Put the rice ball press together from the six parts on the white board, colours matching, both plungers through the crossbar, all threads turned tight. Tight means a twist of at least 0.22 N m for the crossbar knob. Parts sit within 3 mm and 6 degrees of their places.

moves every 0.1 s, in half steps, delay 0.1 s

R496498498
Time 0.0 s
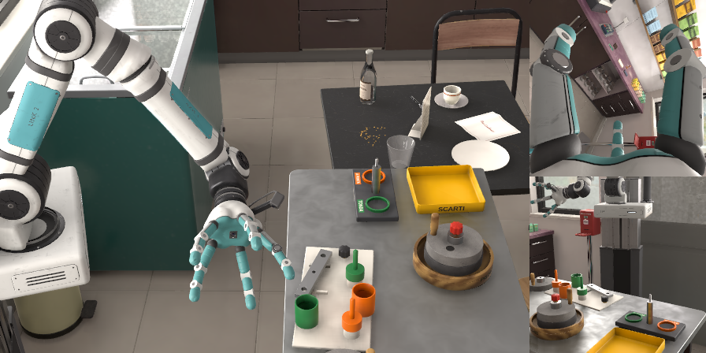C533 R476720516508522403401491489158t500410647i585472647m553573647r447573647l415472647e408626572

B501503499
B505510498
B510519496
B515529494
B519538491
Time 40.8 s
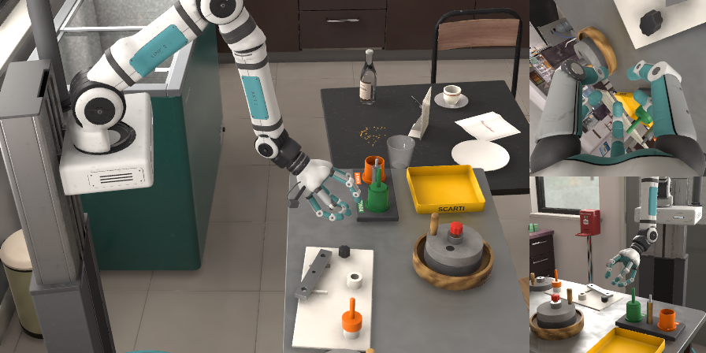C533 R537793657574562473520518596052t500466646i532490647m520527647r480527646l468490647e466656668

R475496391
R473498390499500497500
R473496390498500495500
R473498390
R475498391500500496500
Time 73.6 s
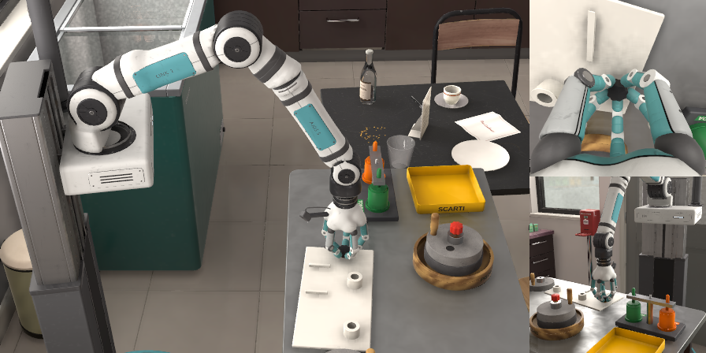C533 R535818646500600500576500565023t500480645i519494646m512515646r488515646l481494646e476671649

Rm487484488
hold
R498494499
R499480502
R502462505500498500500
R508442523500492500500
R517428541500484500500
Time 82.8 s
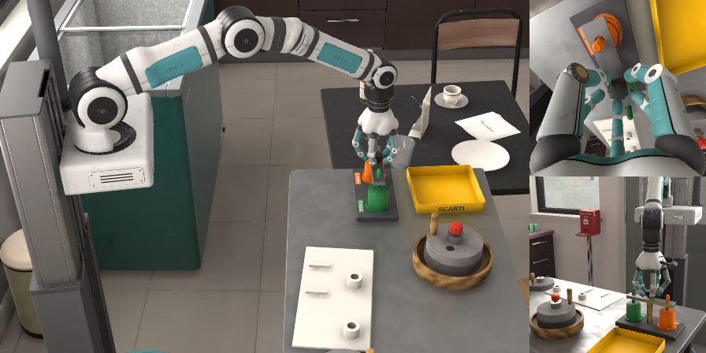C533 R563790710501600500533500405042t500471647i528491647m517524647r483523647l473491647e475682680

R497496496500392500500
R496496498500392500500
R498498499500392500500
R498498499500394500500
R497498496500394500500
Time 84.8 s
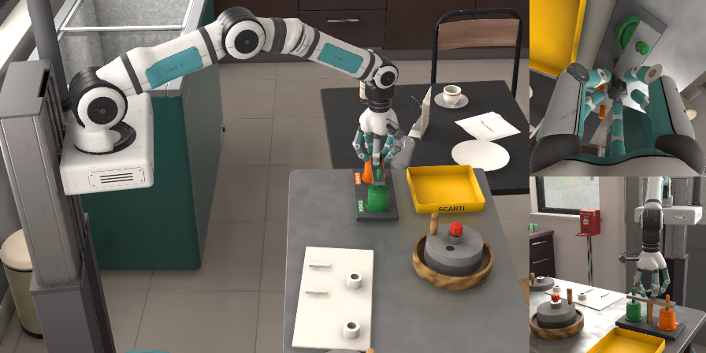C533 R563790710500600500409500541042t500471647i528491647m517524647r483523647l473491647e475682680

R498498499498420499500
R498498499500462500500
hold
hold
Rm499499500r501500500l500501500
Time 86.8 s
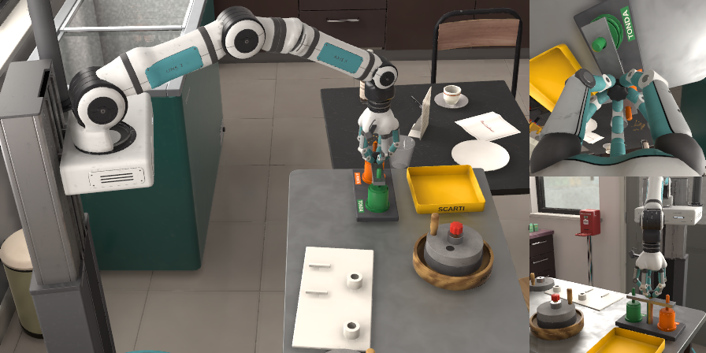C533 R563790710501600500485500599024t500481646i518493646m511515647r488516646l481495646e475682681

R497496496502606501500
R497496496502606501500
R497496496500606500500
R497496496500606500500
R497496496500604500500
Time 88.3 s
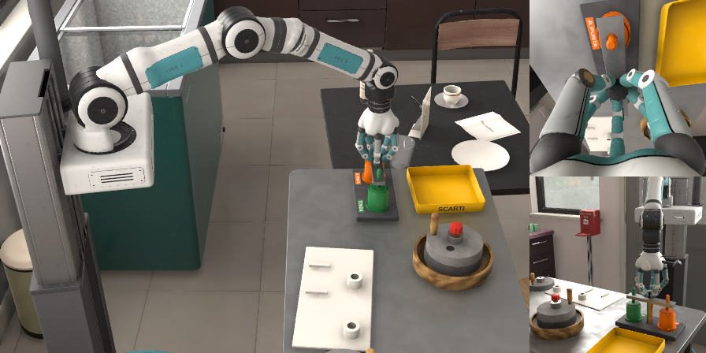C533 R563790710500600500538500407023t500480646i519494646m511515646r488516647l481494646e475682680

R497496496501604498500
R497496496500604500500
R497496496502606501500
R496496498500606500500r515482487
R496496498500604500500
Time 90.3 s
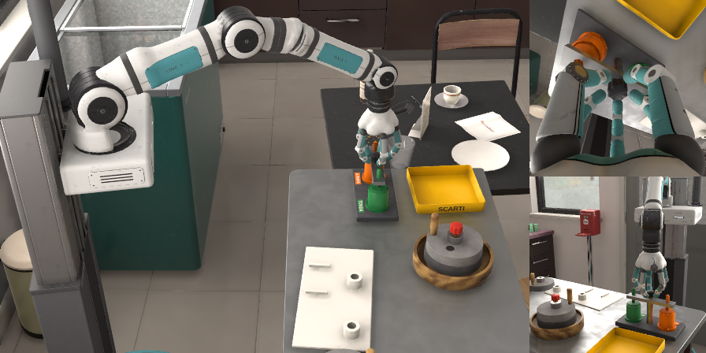C533 R563790710500600500465500406042t500470646i527491646m516523646r483523646l473491646e475682680

R499498497500392500500
R499498497501392498500t500501500
R496498498501392498500
R496496498500392500500
R496498498500394500500
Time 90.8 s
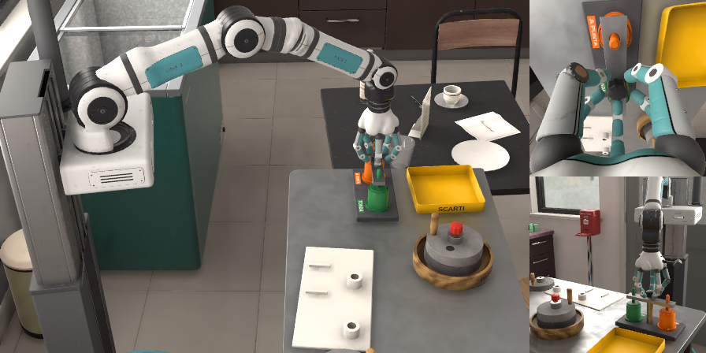C533 R563790710501600501559500419043t500471647i528491646m517524646r482524647l472491647e475681680

R497498496500394500500
R497498496498392499500
R499496497498392499500
R498498499500392500500
R496498498500392500500
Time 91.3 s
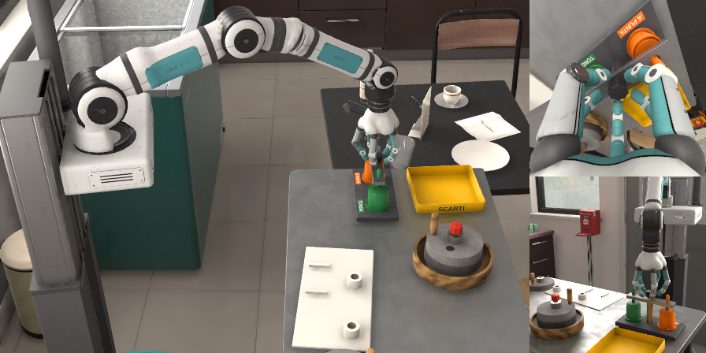C533 R563790710500600500600499505043t500471647i528491646m517524646r482524647l472491647e475682680

R497498496500392500500
R499496497498394499500
R498498499498394499500
R498496499500392500500
R496496498500392500500
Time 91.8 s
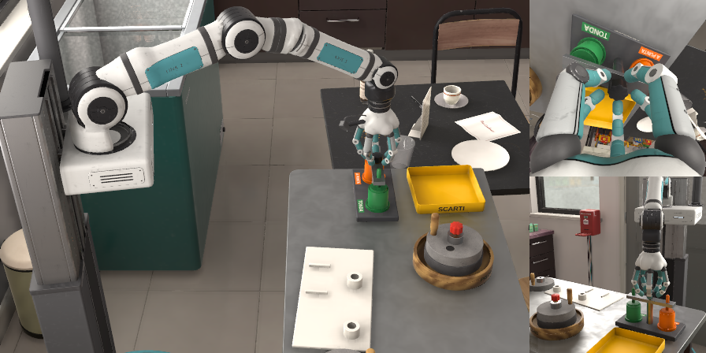C533 R563790710500600500551500586043t500471647i528491646m517524646r482524647l472491647e475682681

R497498496500392500500
R496498498500392500500
R498498499500392500500
R498496499498394499500
R497498496498394499500
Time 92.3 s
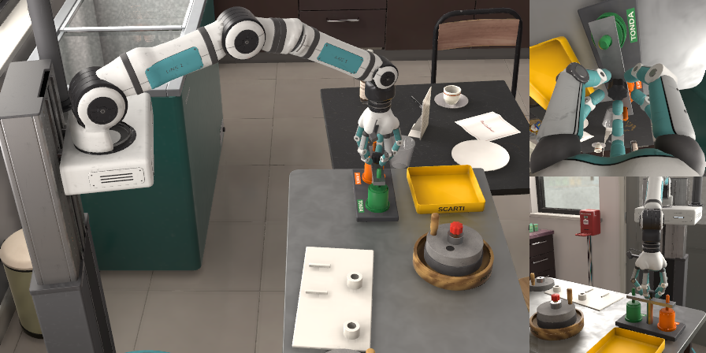C533 R563790711500600500456500590043t500471647i528491646m517524646r482524647l472491647e475682680

R497498496500392500500
R497498496500392500500
R499496497500392500500
R498496499500392500500
R496498498500420500500
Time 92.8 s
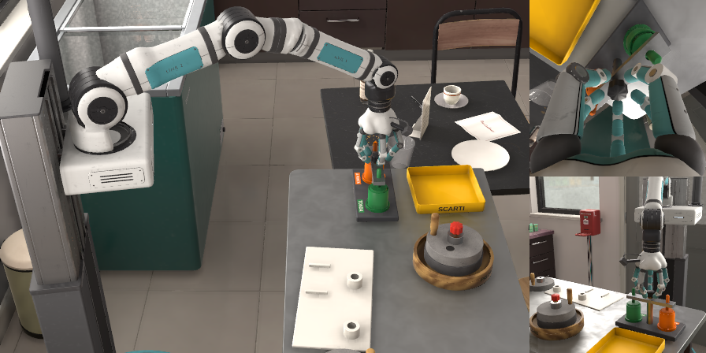C533 R563790710500600500401500512043t500471647i528491646m517524646r482524647l472491647e475682681

R496498498500464500500
R499496497501492498500
hold
R497498496
Ri501500501r501499500l501501500
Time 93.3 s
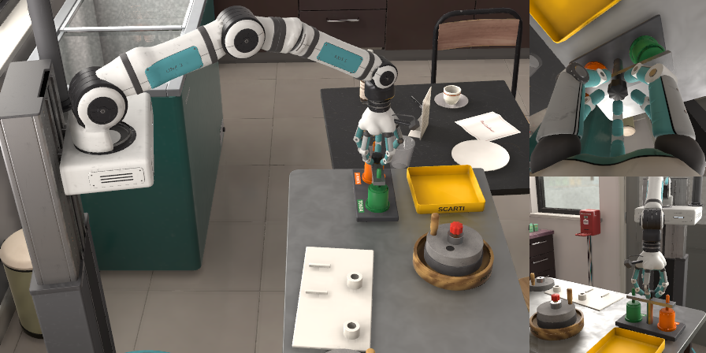C533 R563790710501600500401501486043t500471647i528491646m517524646r482524647l472491647e475682681

Rt500504500i498501501m498497500r503496500l504502500
R496498498500502500500t500505500i496502500m497497500r504495500l505502500
R496498498500506500500t500505500i495502500m497496500r504495500l506502500
R498498499500508500500t500505500i495502500m497496500r504495500l506502500
R499498497500516500500t500505500i495501500m497496500r504495499l506502499
R497498496500528500500t500505500i495502500m497496500r504495499l506502499
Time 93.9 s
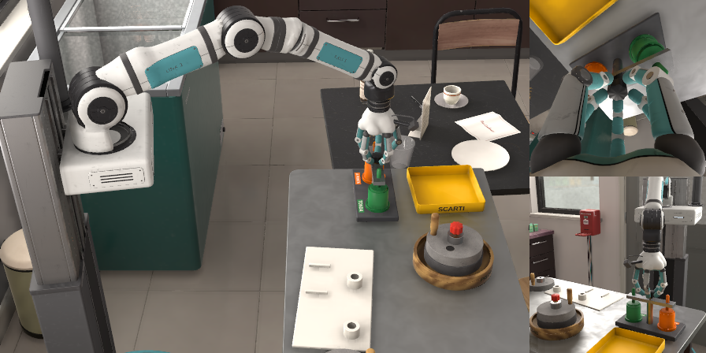C533 R563790710501600500401501490032t500476647i524492647m514520647r487519647l478493647e475682681

R497496496500554500500t500500499i494502500m497496500r500499499l503501500
R497498496502582501500i495502500m498498500r500499499l501500500
R497498496502598501500t500506497i494502497m497495497r504493496l507502496
R498498499500604500500t500512495i486504491m492488492r510486492l515505491
R498498499500606500500t500517492i479507486m488482487r515479486l523507486
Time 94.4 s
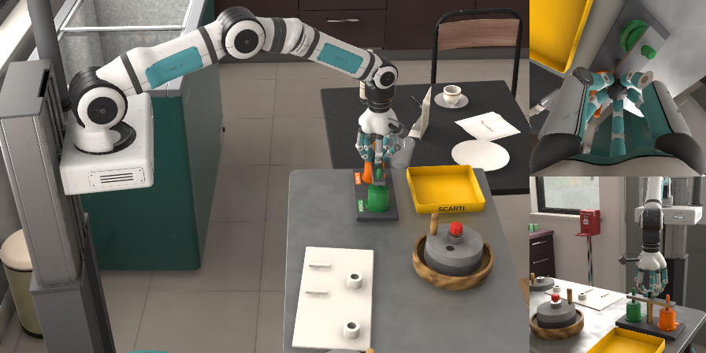C533 R563790710500600500411500545027t500478646i519494648m512517647r487518647l480494648e475682680

R498496499501606498500t500517492i479508486m487482487r514479486l524507486
R499496497501606498500l523506486
R499496497500604500500r512478486
R499496497502604501500m486483487
R499496497502606501500
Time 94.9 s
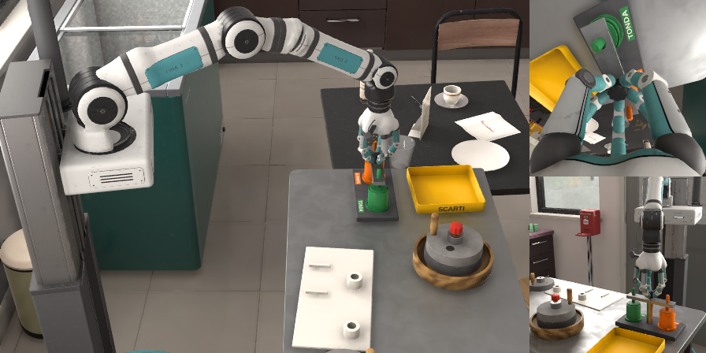C533 R563790710500600500487500599024t500481646i518493646m512516646r490518647l481495646e475682681

R499496497500606500500
R499496497500606500500
R499496497501606498500
R497496496501606498500t500516491i480509487l523505487
R499496497503604499500
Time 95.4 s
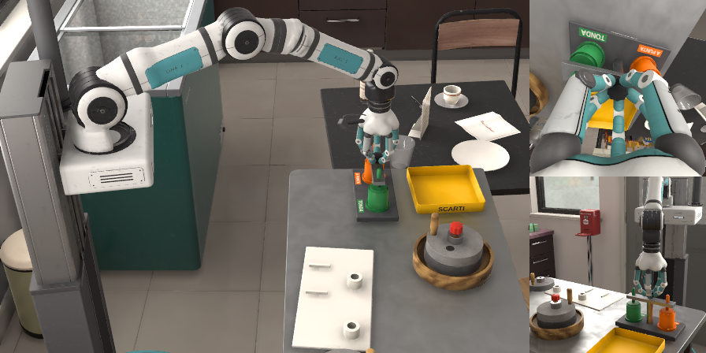C533 R563790710500600500574500567024t500480646i518493646m512516646r490517647l481495646e475682681

R499496497503604499500i480510487r511477485l523504487
R497496496500606500500
R499496497500606500500
R497496496501606498500
R497496496503604499500
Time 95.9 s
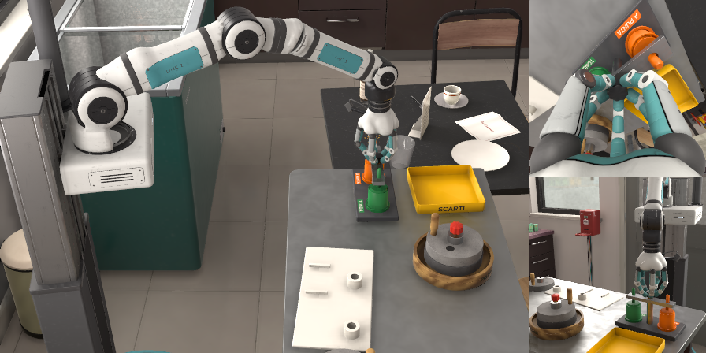C533 R563790711500600500597500477024t500480646i518494646m511516646r489517647l481494647e475682681

R497496496503604499500
R497496496500606500500
R497496496500606500500
R497496496500606500500
R497496496501604498500t500517490i481509488m488483488l523506486
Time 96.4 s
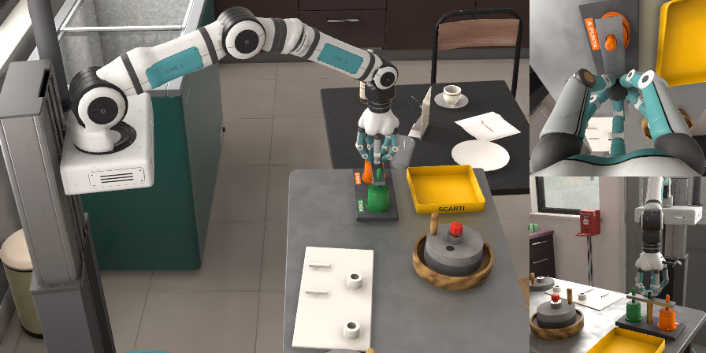C533 R563790711500600500536500407024t500480646i518494646m511516646r489517647l481494647e475682680

R497496496501604498500
R497496496500606500500
R497496496500606500500
R496496498500604500500
R496496498501592498500
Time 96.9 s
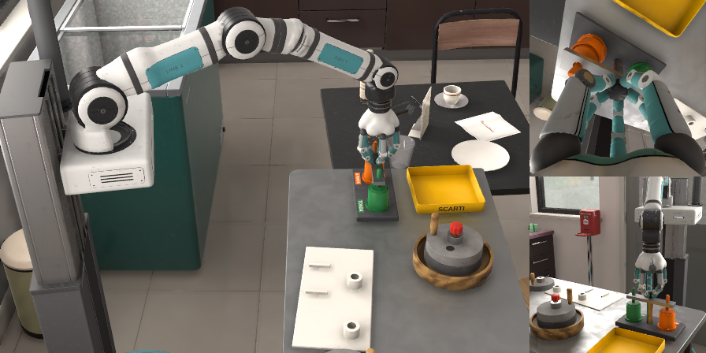C533 R563790710500600500444500417024t500480646i518494646m511516646r489517647l481494647e475682680

R496496498500554500500
R496496498500518500500
Rt501516491i484509490m489485490r510479487l520505488
Rt501513493i488508493m491488493r508482490l516504491
Rt500508496i492505496m494492496r505488494l511502495
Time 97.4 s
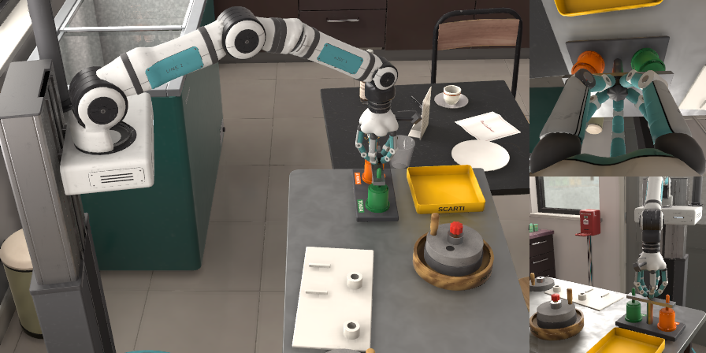C533 R563790710501600500414501449024t500480646i518494646m511516646r489517647l481494647e475682680

Rt500502499i498501499m499498499r501497499l503501499
R496496498500498500500t500500499i500500499m500500499r500500499l500500499
Rt500500499r500500499l500500499
R496498498500496500500t500500499i500500499m500500499r500500499l500500499
R497498496500492500500t500499500i501500500m500501500r499501500l499500500
R497496496500476500500t500497500i503499500m502503500r498503500l497499500
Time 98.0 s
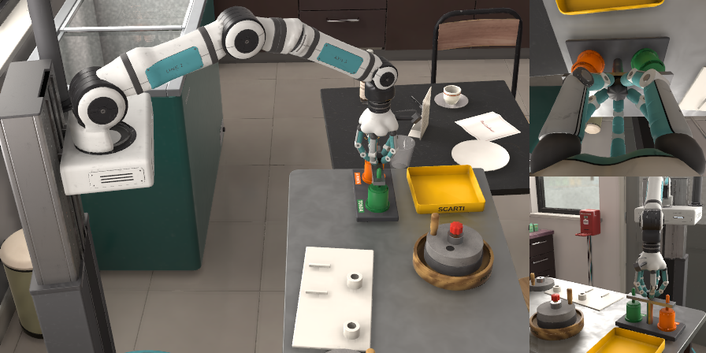C533 R563790710500600500416500446028t500478646i520493647m512518646r488519647l479494647e475682680

R496496498500440500500t500492500i508498500m505506500r495506500l492497500
R498498499498408499500t500492500i507498500m504505500
R498498499498396499500t500496500r497503500l495498500
R499498497500394500500
R497496496500392500500
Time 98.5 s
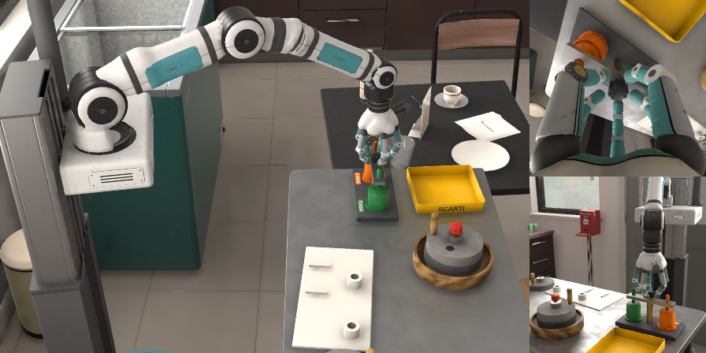C533 R563790711501600499469500405042t500470646i527491647m516523646r483524647l472491647e475682681

R497498496500392500500
R496498498500392500500
R497498496500392500500l501500500
R499496497500392500500
R499498497500394500500
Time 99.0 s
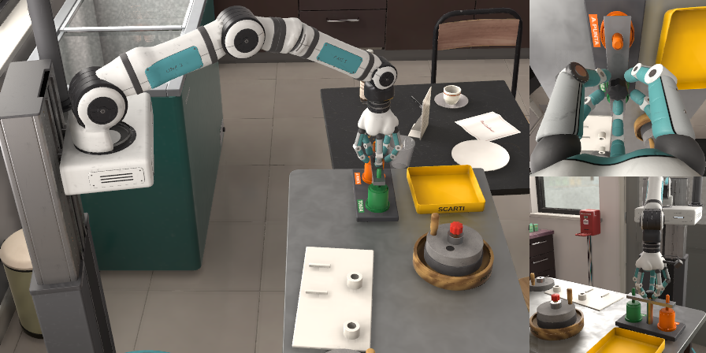C533 R563790710501600500563500422042t500470646i528491647m517523646r483524647l472491647e475682681

R496498498500394500500
R496498498500392500500
R496496498500392500500
R497498496500392500500
R499498497500394500500
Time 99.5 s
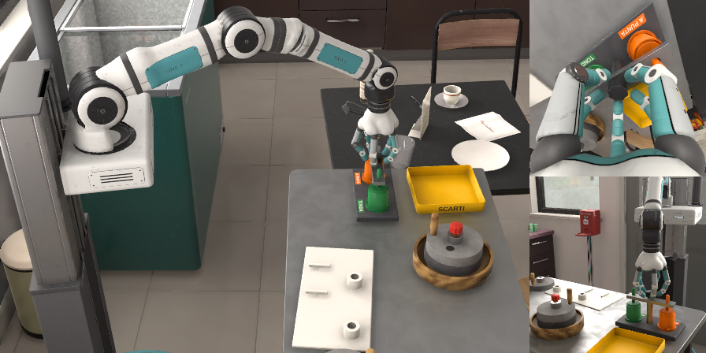C533 R562790711500600501600500509042t500470646i528491647m517523646r483524647l472491647e475682680

R499498497498394499500
R498496499498392499500
R498496499500392500500
R496498498500392500500
R497498496500394500500
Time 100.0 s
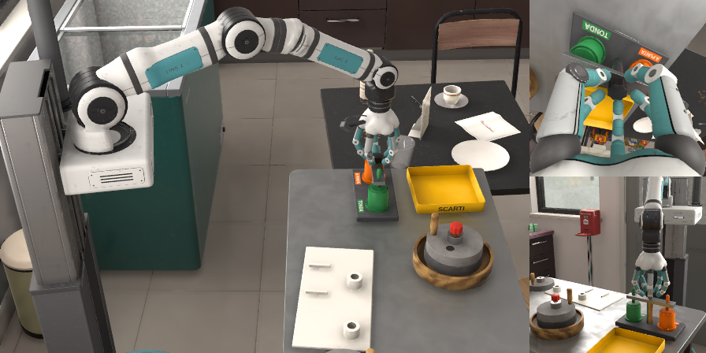C533 R563790711500600500547500588042t500470646i528491647m517523646r483524647l472491647e475682681

R496496498500394500500
R498496499500392500500
R498498499498392499500
R497498496498392499500
R497498496500392500500
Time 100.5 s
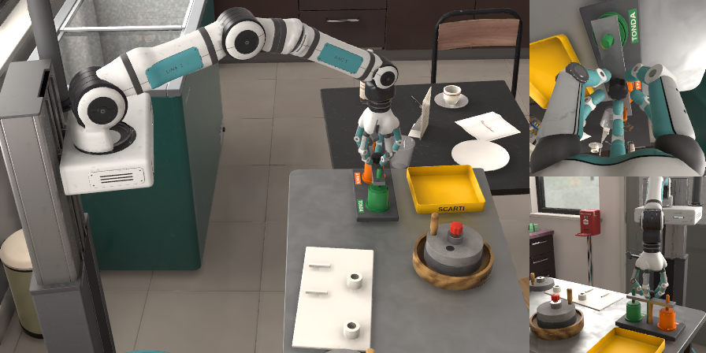C533 R563790711500600499453501588042t500470646i528491647m517523646r483524647l472491647e475682681

R497496496500394500500
R496498498500394500500
R496498498500392500500
R499498497500394500500
R499498497501428498500
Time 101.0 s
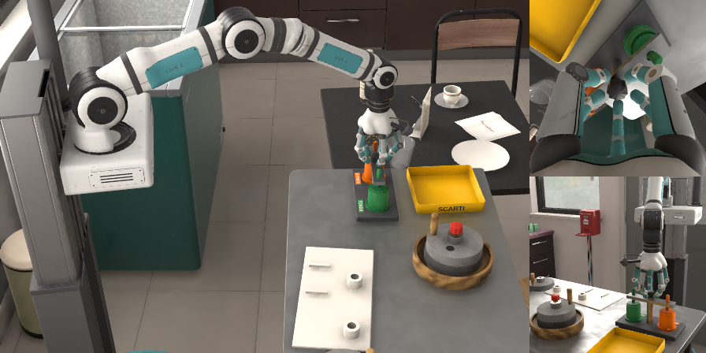C533 R562790710500600499400500509042t500470646i528491647m517523646r483524647l472491647e475682681

R497498496501470498500
R496496498
hold
hold
hold
hold
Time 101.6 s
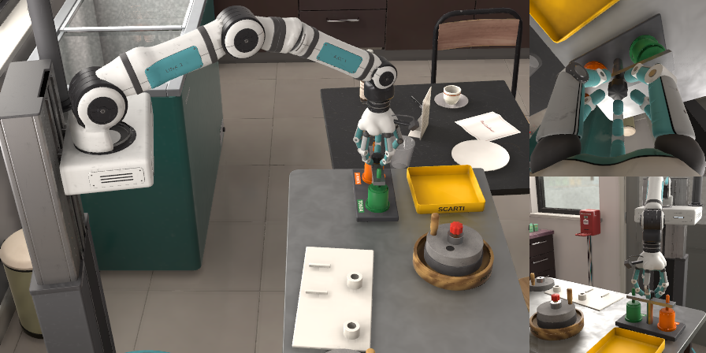C533 R563790711501600500401501486042t500470646i528491647m517523646r483524647l472491647e475682681

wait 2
R497498496500502500500t500502500i497501500m499498500r502497500l503501500
R497498496500504500500t500504500i495502500m498496500r503495500l505502500
R496498498500508500500t500504500l505502500
R496498498500512500500t500504500i495502500m497496500r503495500l506502500
R496498498500520500500t500504500i495502500m497496500r503495500l506502500
R497498496500536500500t500504500i495502500m497496500r503495500l506502500
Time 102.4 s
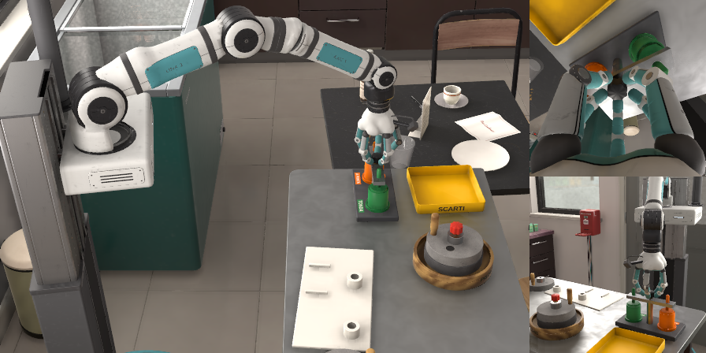C533 R562790710501600500400501492033t500475646i523493647m515520646r486519647l478493647e475682681

R499498497502564501500t500504500i495502499m497496500r504495499l501500499
R497498496502590501500t500499500i499500499m498498500r501499499
R497498496500602500500t500505497i491503495m495494495r505492495l511503494
R497498496500604500500t500511494i484505491m491487491r511486490l520506490
R499498497500604500500t500516492i478507487m488482487r515481486l526508485
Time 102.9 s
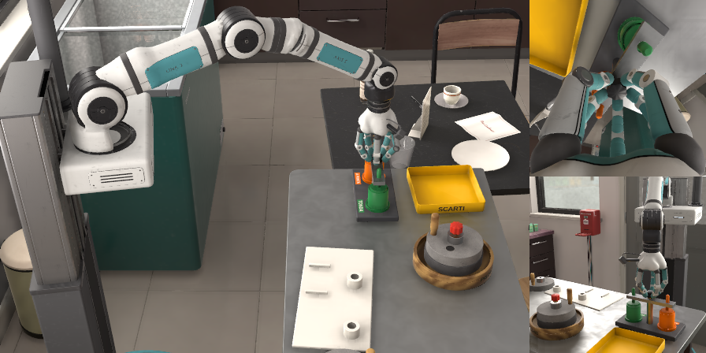C533 R562790711500600500415500552026t500477646i520494647m512516647r488516647l479494647e475682681

R497496496500606500500r514481486
R496496495500606500500l524507486
R496496495500606500500r512480486
R496496495500606500500
R496496495500604500500
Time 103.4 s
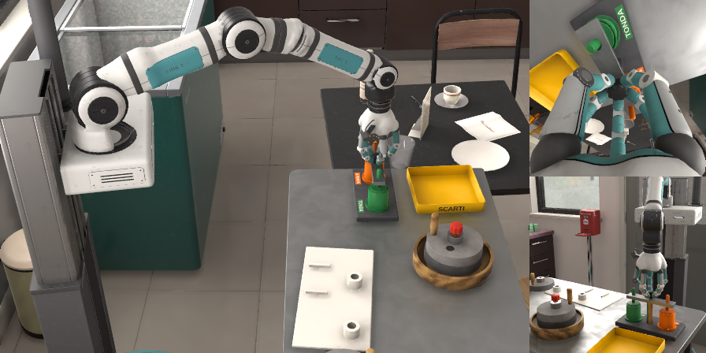C533 R563790711500600500495500600024t500479646i519494646m511516646r490515646l481495647e475682681

R496496495502604501500
R495496497502606501500
R495496497500606500500
R495496497500604500500
R495496497500604500500
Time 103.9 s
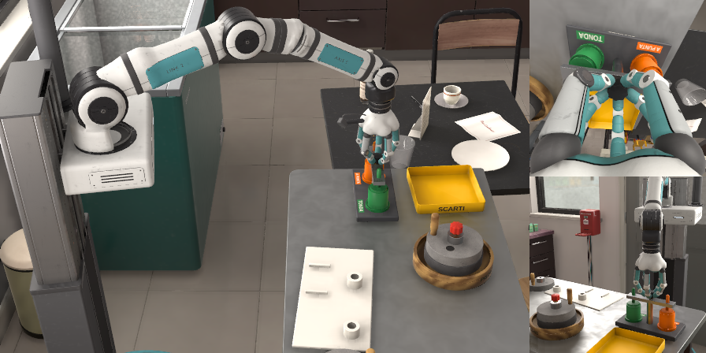C533 R563790711500600500579500561024t500479646i519495646m511516646r490515646l481495647e475682680

R495496497502606501500
R495496497502606501500m489481487l523507486
R495496497500606500500
R494496499500604500500
R494496499501604498500
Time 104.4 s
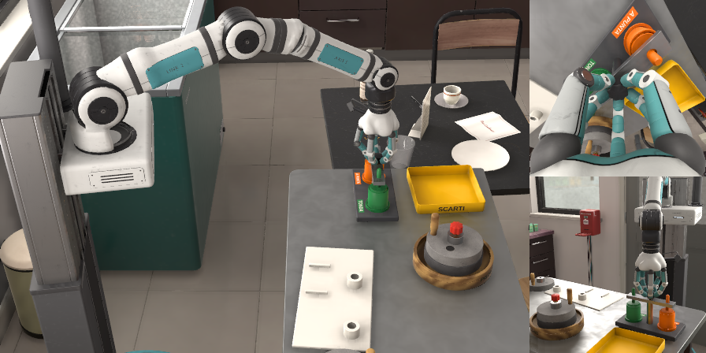C533 R563790710500600500595500469023t500479646i519494646m512516646r490515646l482495647e475682680

R496496500501606498500
R496496500502606501500r511479486l522507487
R496496498502604501500
R496496498500604500500
R496496500500606500500
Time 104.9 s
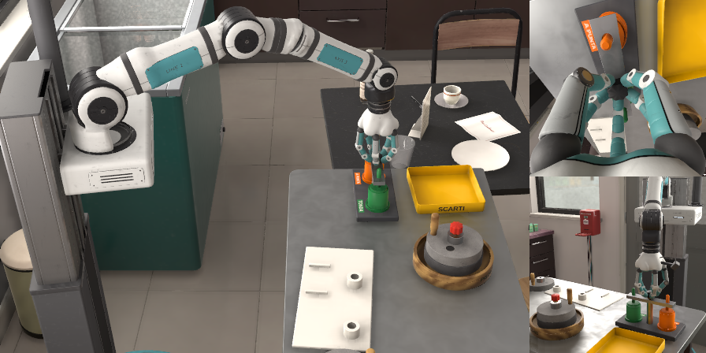C533 R563790710500600500529500404023t500479646i519494646m512516646r490515646l481495647e475682680

R496496500501606498500
R496496498501606498500
R498496499502604501500
R498496499502604501500
R498496499500578500500i478507487r510480486
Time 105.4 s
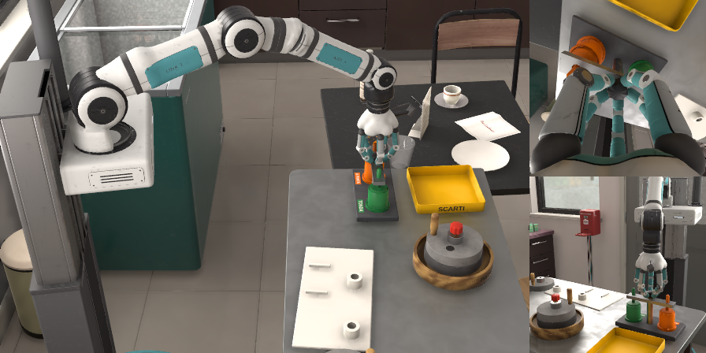C533 R562790710500600500438500422023t500479646i519494646m512516646r490515646l481494647e475682681

R498496499500538500500
hold
Rt500510495i484506492m492487492r506485492l516505492
hold
Ri484506491
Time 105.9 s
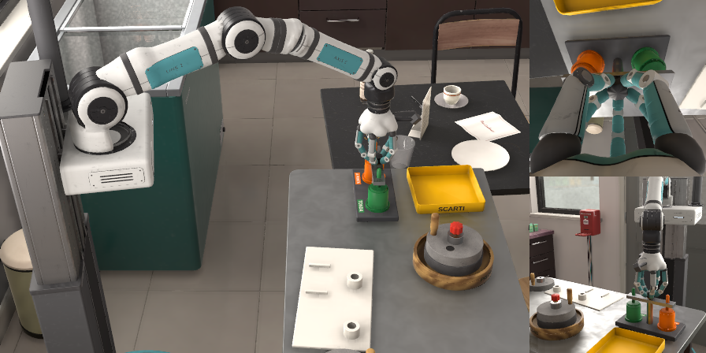C533 R562790711500600500414500449023t500479646i519494646m512516646r490515646l481494647e475682681

Rt500507496i488504494m495490494r504489494l512504494
R497496496500498500500t500502499i496501498m498497498r502497498l504501498
Rt500499500i501500500m501500500r500501500l499500500
R497498496501498498500
R496498498501496498500i501500500m501500500
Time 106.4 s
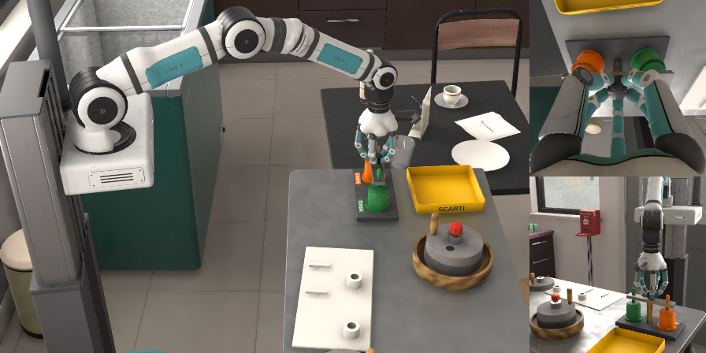C533 R562790710500600500415500448027t500477646i521494647m513517646r489517647l480494648e475682681

R496498498500492500500t500499500m500500499r499500500l500500499
R499498497499480502500t500497499i503499499m502502499r498502499l497499499
R499498497500444500500t500493500i507497499m504506500r494508499l491497499
R497496496500410500500t500494500m505506500r495507499
R496496498498394499500t500497501i504498500m503504501r496505500l495498500
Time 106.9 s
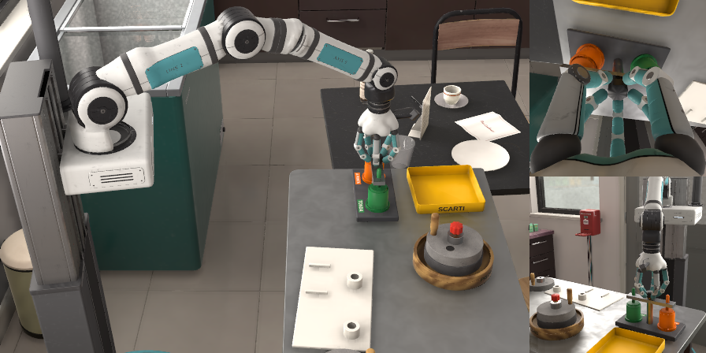C533 R563790710500600500434501425037t500472646i525492646m515521646r486520646l475492646e475682681

R496498498498392499500
R498498499500392500500
R499498497500392500500
R497498496500392500500
R497498496500392500500
